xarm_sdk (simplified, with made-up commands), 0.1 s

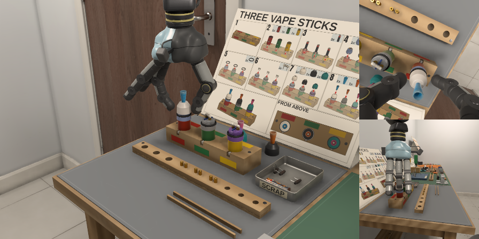R 659 281 101, 1 1 -100, -44 90 0, 42, tips 0 -34 176, 30 125 157, 0 32 178, -30 124 157. Camera 145 -393 448, 54 73 -42, 79 -61 -3
arm.set_servo_cartesian([659.5, 281.5, 101.5, 179.9, 0.4, -153.7])
arm.set_gripper_position(235)
arm.move_thumb(0.0, -33.7, 175.8)
arm.move_index(30.3, 124.5, 157.0)
arm.move_middle(0.0, 31.7, 178.4)
arm.move_ring(-30.3, 124.4, 157.3)

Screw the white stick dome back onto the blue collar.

arm.set_servo_cartesian([659.6, 281.8, 101.2, 179.9, 0.4, -134.2])
arm.set_gripper_position(187)
arm.move_thumb(0.0, -28.2, 175.8)
arm.move_index(30.3, 125.3, 156.7)
arm.move_middle(0.0, 26.6, 178.4)
arm.move_ring(-30.3, 123.8, 157.6)
